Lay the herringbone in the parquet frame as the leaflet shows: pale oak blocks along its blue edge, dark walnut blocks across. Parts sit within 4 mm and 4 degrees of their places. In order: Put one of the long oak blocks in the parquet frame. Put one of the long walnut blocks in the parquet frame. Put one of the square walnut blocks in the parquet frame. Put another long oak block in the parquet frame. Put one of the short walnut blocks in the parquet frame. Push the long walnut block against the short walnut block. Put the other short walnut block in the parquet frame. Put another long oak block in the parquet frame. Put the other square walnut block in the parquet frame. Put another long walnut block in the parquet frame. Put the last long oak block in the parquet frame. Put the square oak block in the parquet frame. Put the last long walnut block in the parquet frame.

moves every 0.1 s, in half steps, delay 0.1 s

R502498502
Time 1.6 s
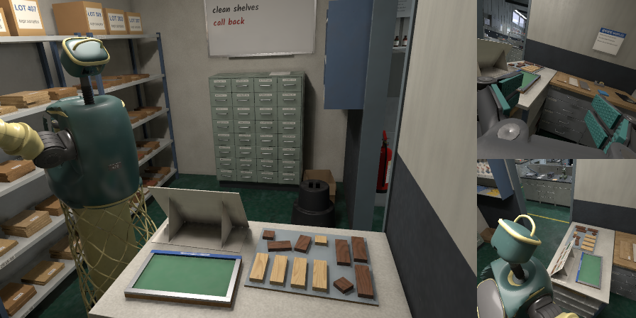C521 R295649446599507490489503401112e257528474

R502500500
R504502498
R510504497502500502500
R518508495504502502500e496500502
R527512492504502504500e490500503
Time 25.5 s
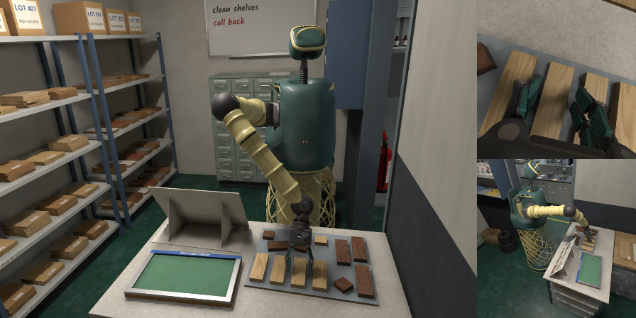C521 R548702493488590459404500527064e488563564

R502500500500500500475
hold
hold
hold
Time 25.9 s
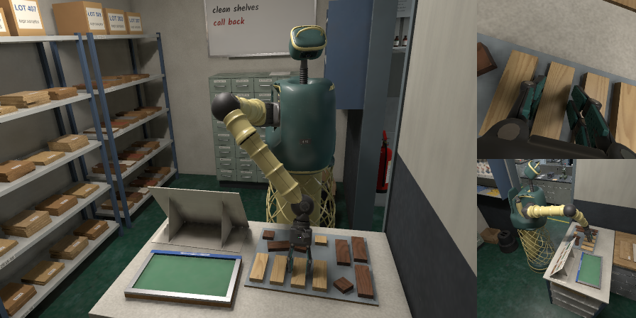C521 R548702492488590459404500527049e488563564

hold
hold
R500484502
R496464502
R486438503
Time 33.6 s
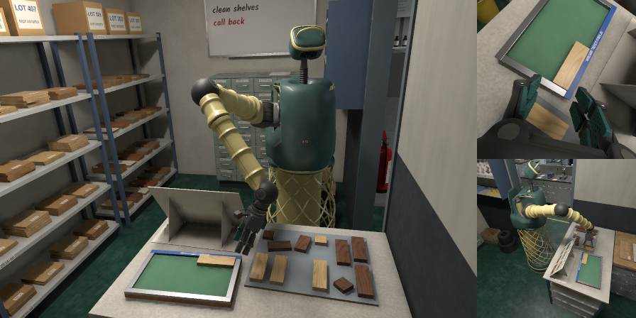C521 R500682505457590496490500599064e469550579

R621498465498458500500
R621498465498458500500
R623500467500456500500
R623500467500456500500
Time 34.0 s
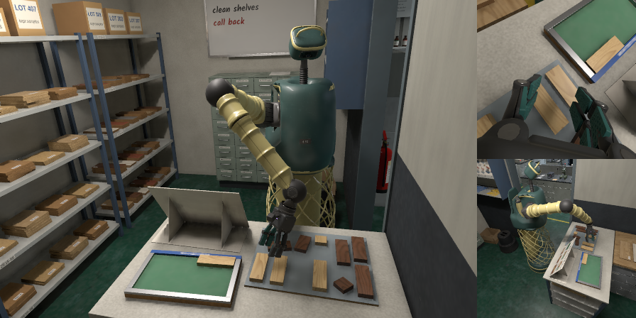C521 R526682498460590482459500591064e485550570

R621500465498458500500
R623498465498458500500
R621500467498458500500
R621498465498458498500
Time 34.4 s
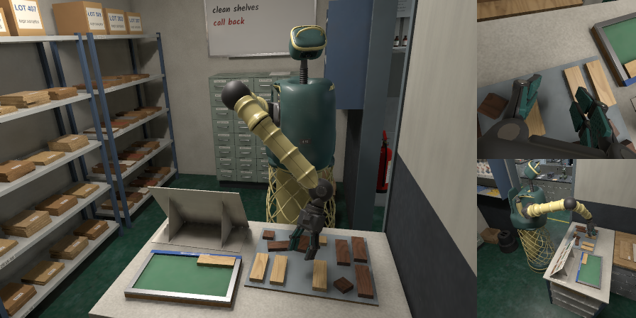C521 R553682490467590470431499573064e500552564

R621498467498458498500
R623500467498456498500
R621508465498456500500
R615516467498460500500
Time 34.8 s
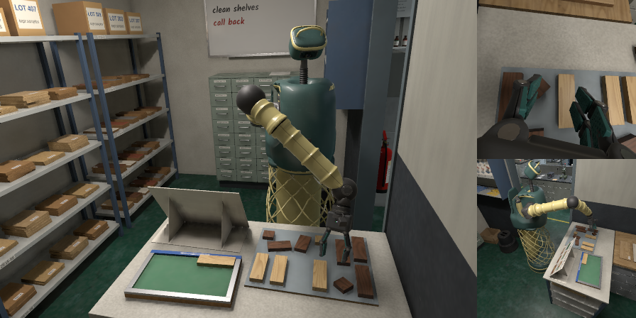C521 R581682483479590461412499547064e514557559

R594536473498474498500
R568552481498488498500
R537552489
R512538495498498498500
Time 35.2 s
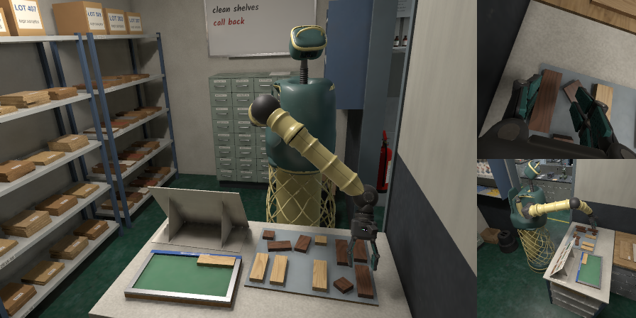C521 R602689477487590458404499528064e528567555

R498520498
hold
hold
hold
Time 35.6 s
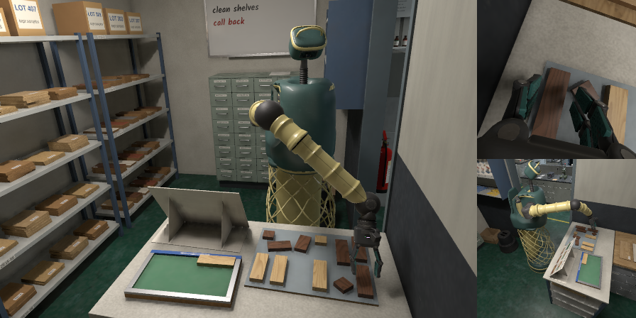C521 R603695477488589457404500527064e529571554

R500506502
R500514504500500502500
R500522504
R502524502
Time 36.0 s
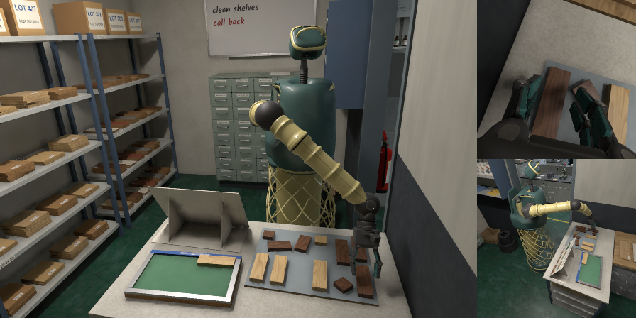C521 R603696477488589457404500527064e530572553

R502520500
R500516500
R498510502
R500506502
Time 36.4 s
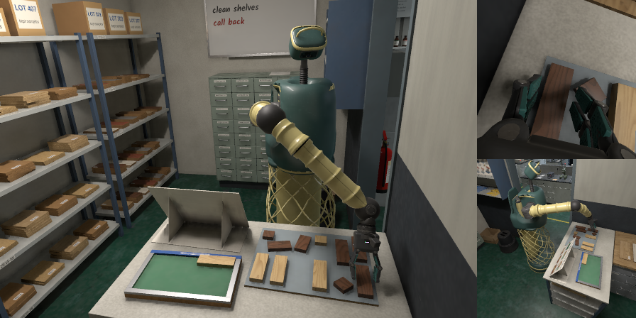C521 R603701477487589457404500527064e531575553

hold
hold
R500498500500500500475
hold
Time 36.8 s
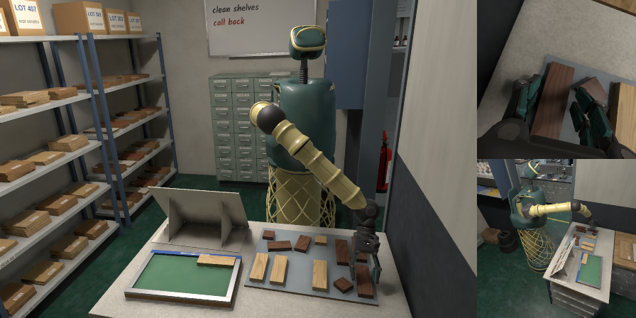C521 R603702478488589457404500527064e531575553

R500500500
hold
hold
hold
R500486500
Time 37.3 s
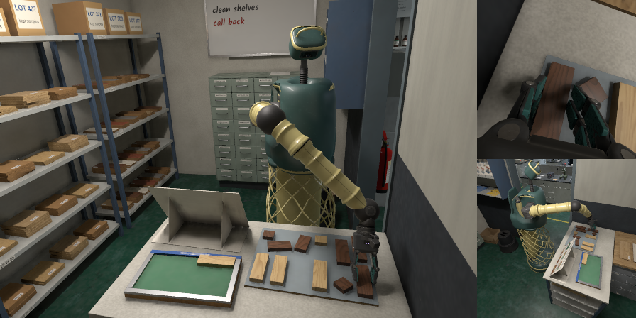C521 R603702478488589457404500527049e531575553

R498466500
R490440499
R478422502
R450416502
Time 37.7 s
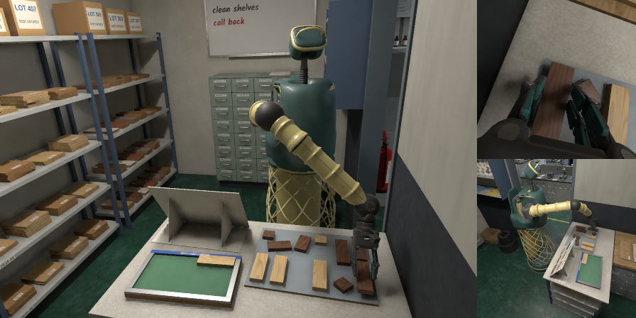C521 R602695477488589457404500527049e529570554

R419424504500500500500
R395450504500498500500
R381476505
R375492504502498500500
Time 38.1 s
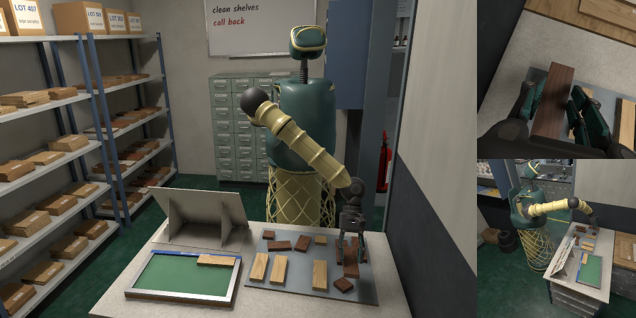C521 R587679478488589456403500526049e513557559

R375496504
R375498504500498502500e413484533
R377500506e417486536
R377498504500498500500e415492537
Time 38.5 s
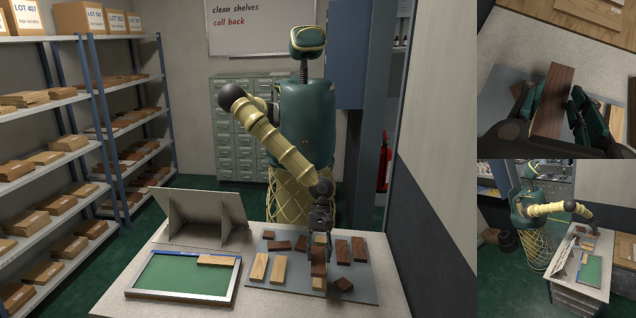C521 R559678479489589456403500524049e492554566

R379498505
R377500506502498500500
R377500506500498502500
R377498504500498502500
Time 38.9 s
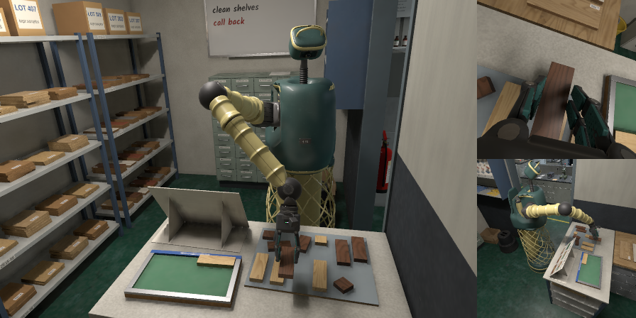C521 R532678480490589456403500523049e473553575

R377498504
R377498504500498500500
R377500504500496500500
R379506505
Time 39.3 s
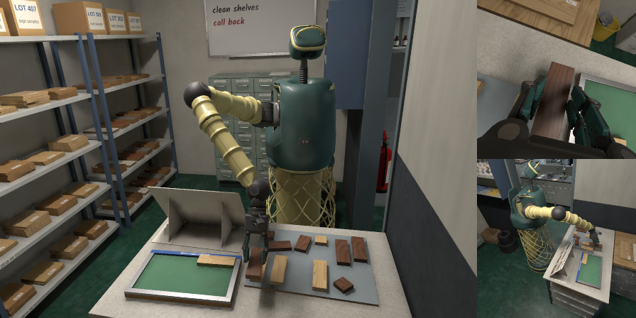C521 R504678481490589456402499521049e457554586

R385516507
R407534505500498502500
R432550503
R464548501
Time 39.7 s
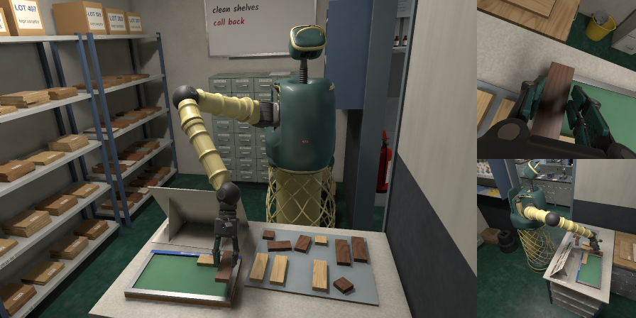C521 R480682482491589456402500519049e444559594

R490536501
R502516502
hold
hold
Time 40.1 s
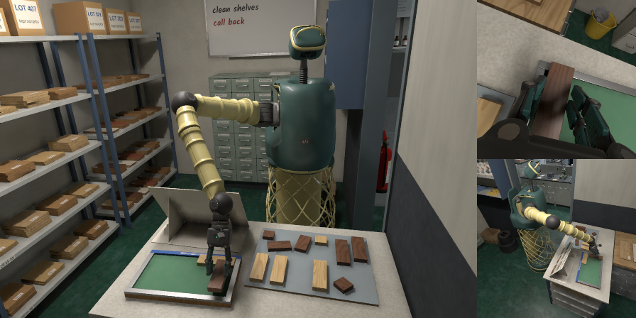C521 R475691482491589456402499519049e443563594

hold
hold
hold
hold
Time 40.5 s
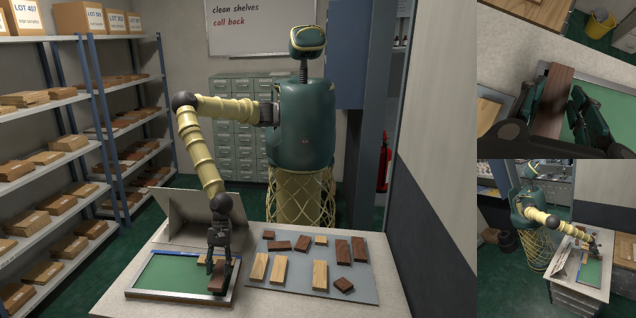C521 R475691482491589456402499519049e443563594

R504498500
hold
R502498500
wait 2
R504510502500500498500
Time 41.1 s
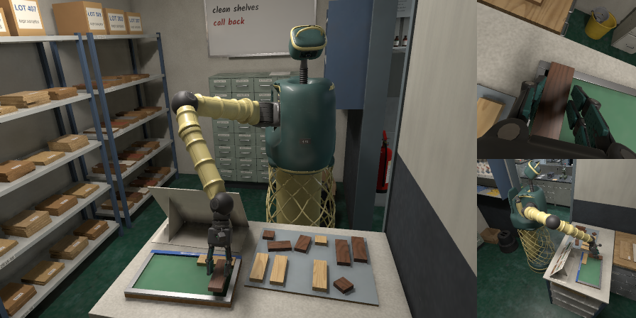C521 R475690482491589456402499519049e443563593

R506522502
R504522502
R504514502
R504508504
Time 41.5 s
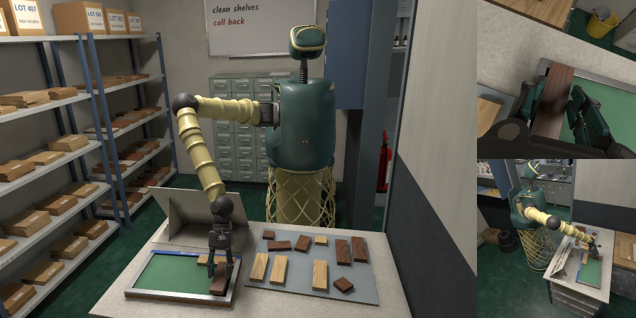C521 R476694483491589456402500519049e443565592

R504504506
R503500510
R503500510
R501502508
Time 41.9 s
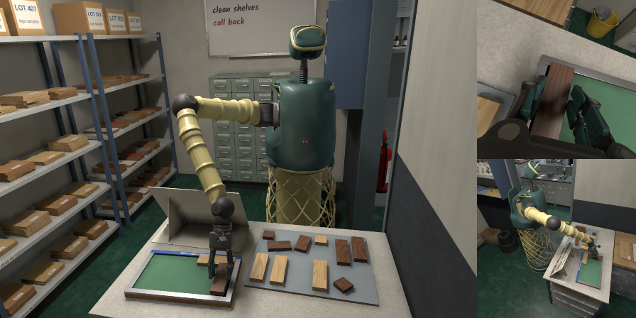C521 R476696484491589456402500519049e443566592

R502506504
R502510504
R502510504
R504510502
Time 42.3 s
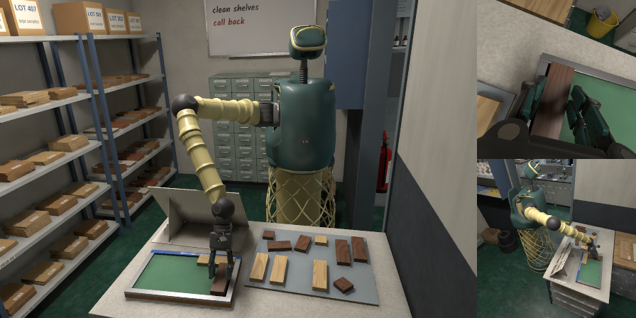C521 R476697484491589455402500519049e443566592

R508510503
R512506501
R514502501
hold
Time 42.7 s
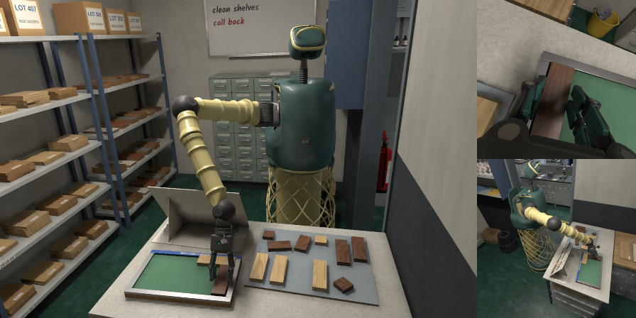C521 R477699484491589456402500519049e444567591

hold
hold
R502498500500500500500
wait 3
R502498500500500500515
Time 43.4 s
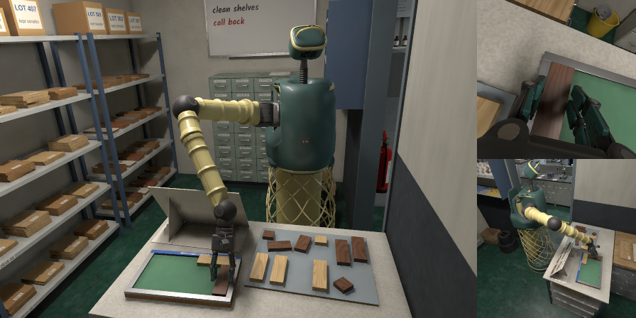C521 R478699484491589456402500519049e444567591

hold
hold
hold
hold
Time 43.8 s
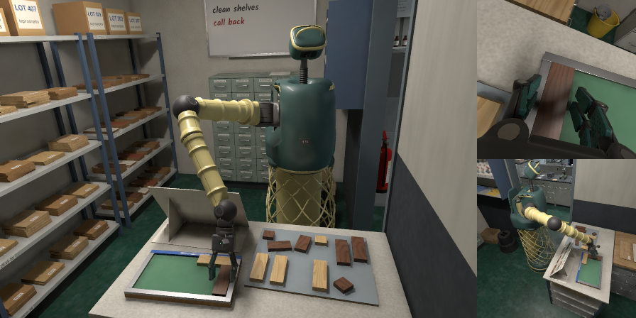C521 R478699484491589456402500519064e444567591

hold
hold
hold
R500500502
R500500502500500498500
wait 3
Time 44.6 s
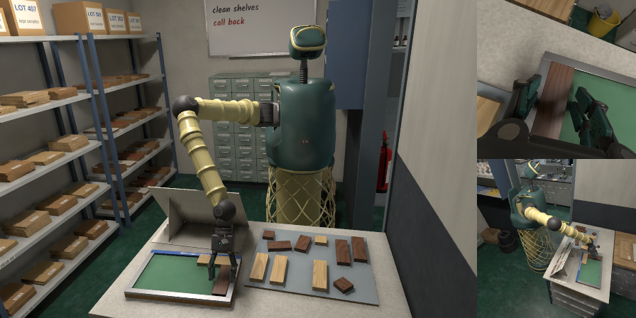C521 R478699484492589456402501519064e444568591

R504486502
R510470505
R521450514
R534440525
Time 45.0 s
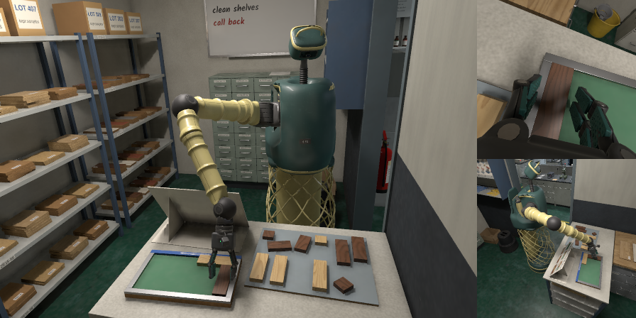C521 R479696485492589456402501519064e443566592

R559446541502502500500
R580462556
R591478565502504500500
R593492571504504500500
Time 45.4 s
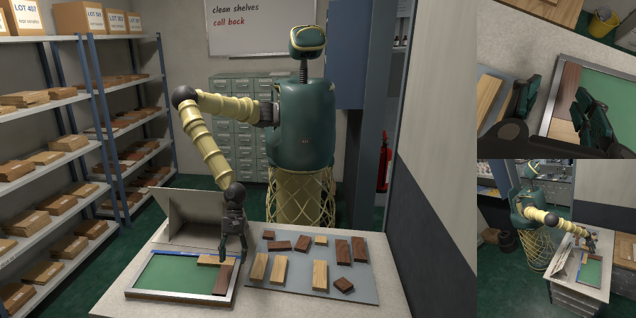C521 R490685493492589456402501520064e444557596

R588500579504504500500
R581500587504504498500
R571500594504504498500
R562502601504504498500
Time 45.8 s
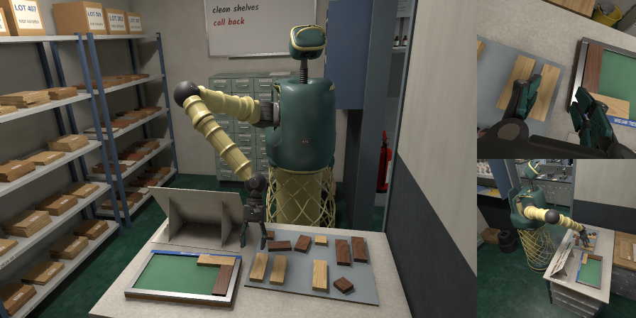C521 R509684510490590458403500523064e446553595

R550502606502504498500
R542504610502504500500
R535510611504504500500
R532518607504504498500
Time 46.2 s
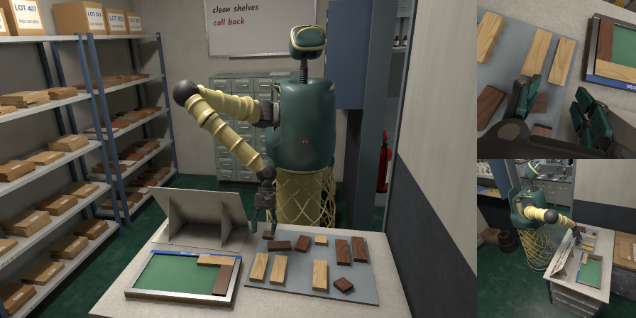C521 R521684534489591459403500526064e445553597

R525534586
R517546564
R509544535
R505534512502500500500
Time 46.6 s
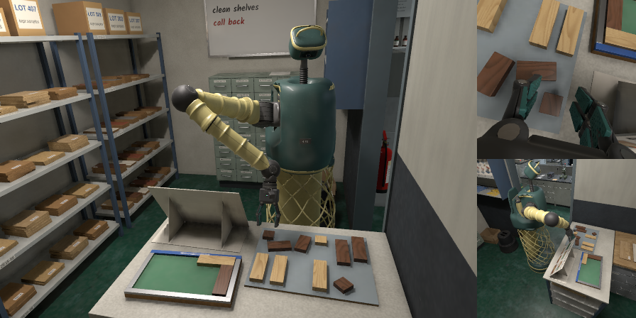C521 R526690553489591461404501528064e444559595

R502520502
hold
hold
hold
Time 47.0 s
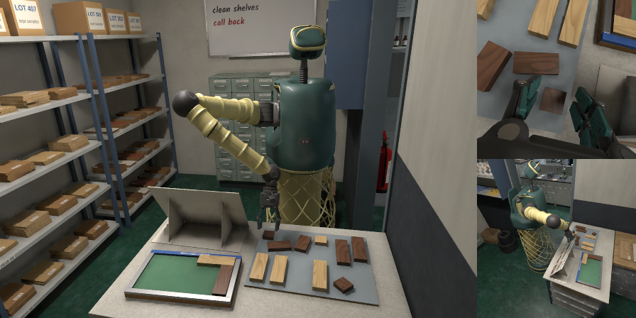C521 R527695554489592461404500528064e444563593

R500506502
R500514502
R498520502
R498522502
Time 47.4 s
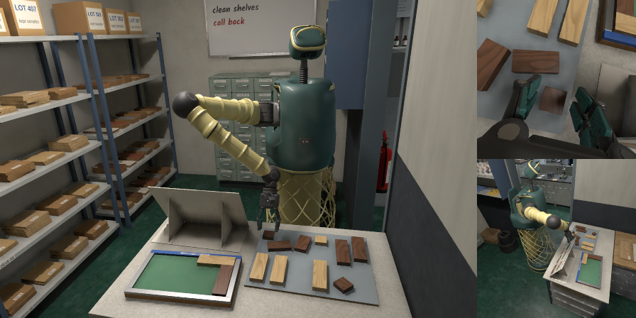C521 R526697555489592461404500528064e444564592

R500520500
R502516500500500502500
R500510500
R500506500
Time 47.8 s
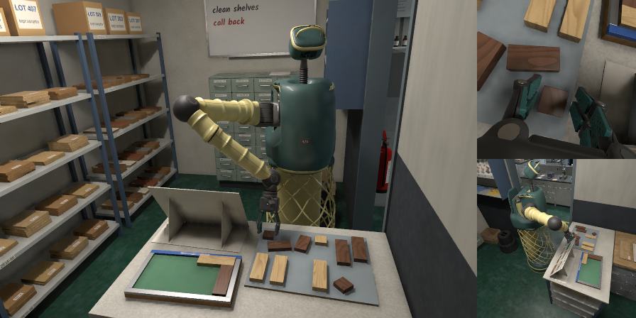C521 R526701555488592461404500528064e445567590

hold
hold
R502500500500500500475
hold
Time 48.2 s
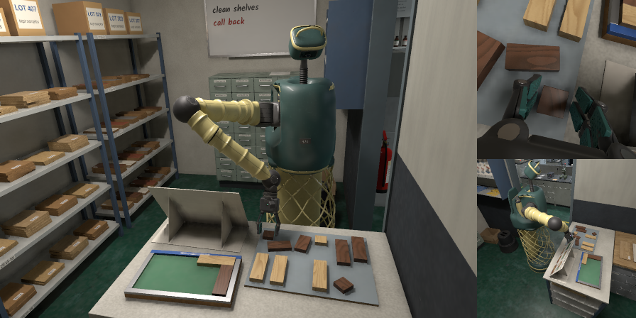C521 R526702555488592461404500528064e445568590

hold
hold
hold
hold
R500482500
